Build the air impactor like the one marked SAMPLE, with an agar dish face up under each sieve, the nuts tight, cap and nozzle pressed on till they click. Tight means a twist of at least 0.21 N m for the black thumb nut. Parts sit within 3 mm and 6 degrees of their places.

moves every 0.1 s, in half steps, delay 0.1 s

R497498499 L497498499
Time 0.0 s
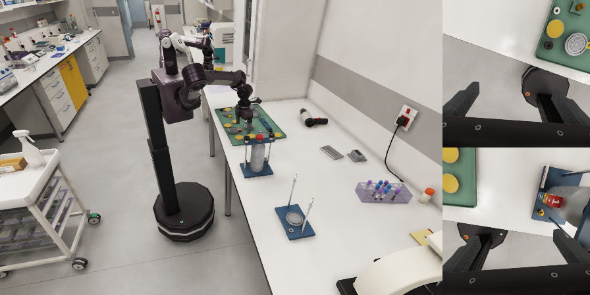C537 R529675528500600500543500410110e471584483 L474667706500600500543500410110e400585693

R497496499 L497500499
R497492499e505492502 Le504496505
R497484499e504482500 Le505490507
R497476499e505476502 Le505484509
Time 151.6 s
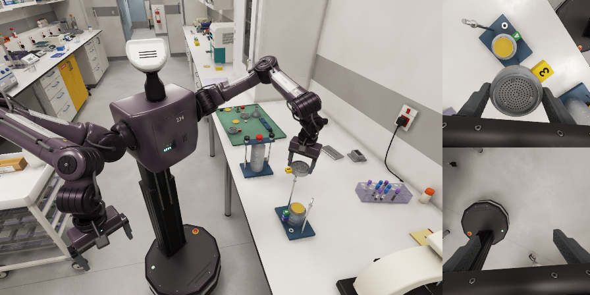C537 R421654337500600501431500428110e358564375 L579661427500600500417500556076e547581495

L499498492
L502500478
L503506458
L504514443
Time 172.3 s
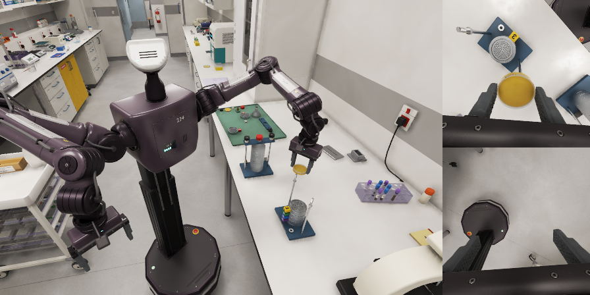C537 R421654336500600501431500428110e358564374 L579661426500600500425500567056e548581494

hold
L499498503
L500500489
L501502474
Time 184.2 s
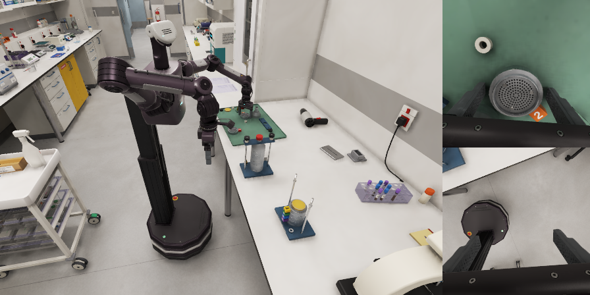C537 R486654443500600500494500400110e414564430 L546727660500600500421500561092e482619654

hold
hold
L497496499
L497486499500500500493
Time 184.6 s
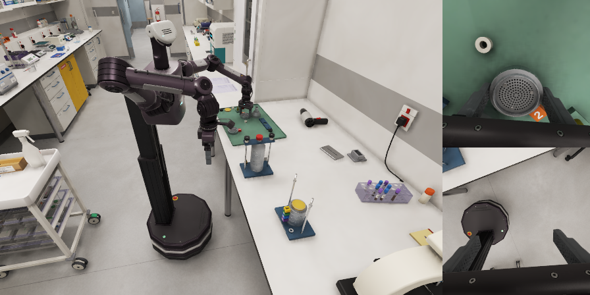C537 R486654443500600500494500400110e414564430 L546727660500600500421500561076e482619654

L497472499
L499448496500498500500
L497428493500490500500
L496422478500468500500
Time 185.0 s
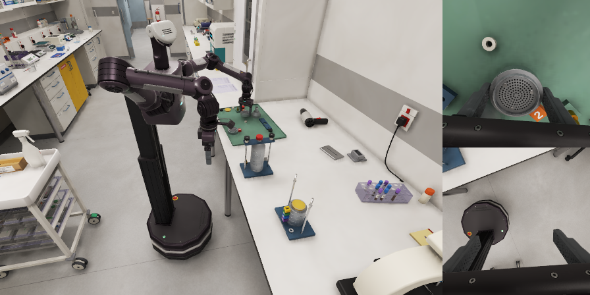C537 R487654443500600500494500400110e414564430 L546717660500600500419500558076e479614656

L497424465500446500500
L499434458500436500500e496478501
L499444458500432500500
L500448455500432500500
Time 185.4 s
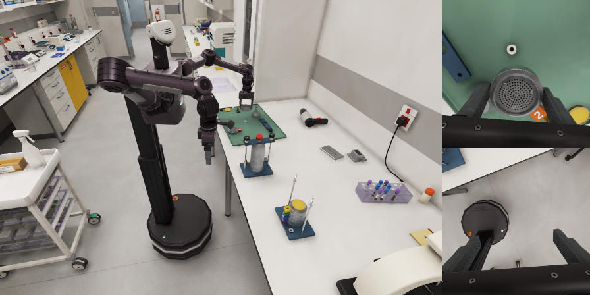C537 R486654443500600500494500400110e414564430 L546702651501600500401501516076e476610658

L498450456499432503500e506480493
L498448456498432501500e512466487
L497448454500432500500e510466488
L497448454500432500500e512472487
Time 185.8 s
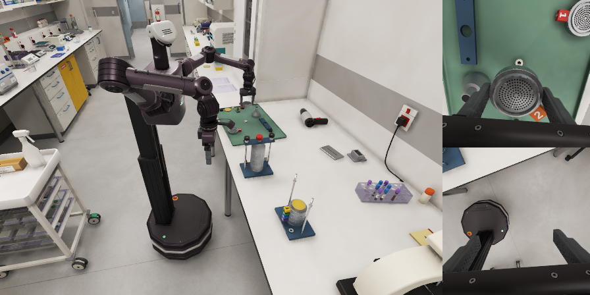C537 R486654443500600500494500400110e414564431 L547691642501600500406501465076e476604657

L497450454498434501500e513470484
L500450455498434501500e514468482
L500450455500432500500e514466480
L498450456500432500500e513464478
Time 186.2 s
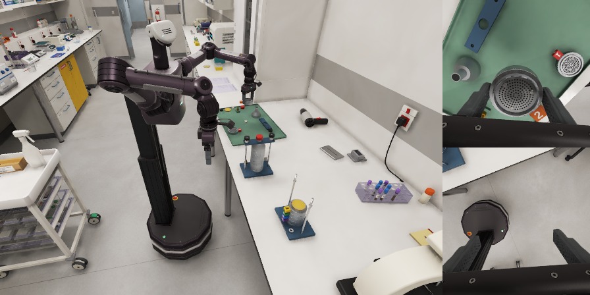C537 R486654443500600500494500400110e414564430 L547680632501600500436500423076e478597654

L496450456500432500500e512462476
L498448456498432501500e513460473
L498448456498434501500e513462472
L498448456500444500500e512460470
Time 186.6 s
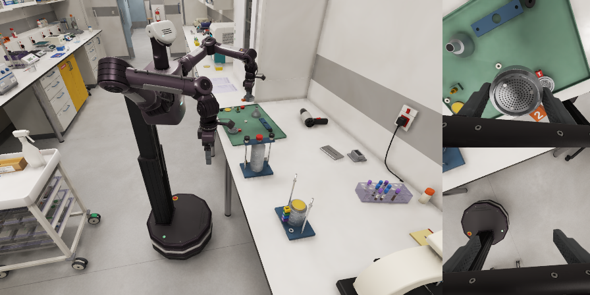C537 R486654443500600500494500400110e414564430 L547671623500600500476500403076e479591651

L498450456500456500500e511458466
L498460467500472500500e508464471
L498474477500488500500e507478478
L498486490e506488487
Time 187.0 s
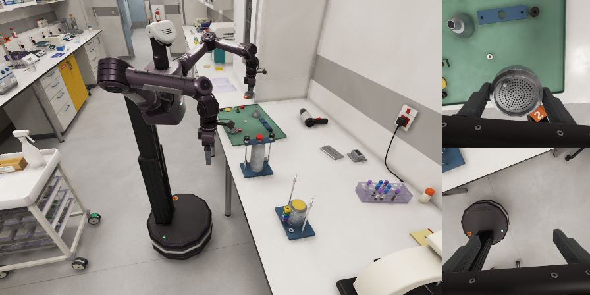C537 R486654443500600500494500400110e414564430 L547661614500600500505500400076e480581645

hold
hold
hold
hold
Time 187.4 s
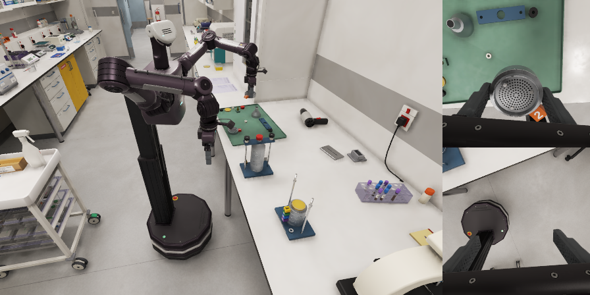C537 R486654443500600500494500400110e414564430 L547661614500600500505500400076e480581644

hold
hold
L496498501
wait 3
B501498497
B505493489
B511484477
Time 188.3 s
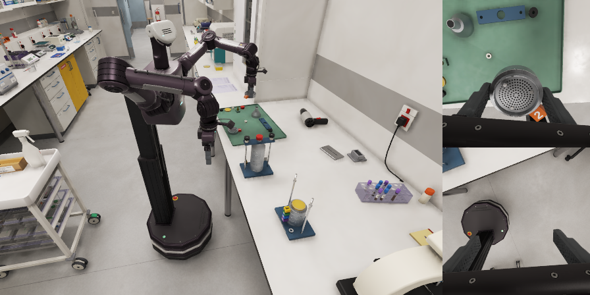C537 R486654442500600500493500400110e413564429 L548661613500600500504500400076e482581642

B516476465
B520468455
B525461445
B528455437
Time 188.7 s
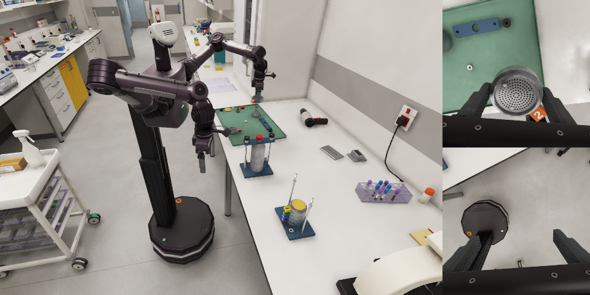C537 R481654422499600500482500402110e406564416 L562661585500600500492500400076e503580617

B530452431
B531449427
B532447424
B532446424
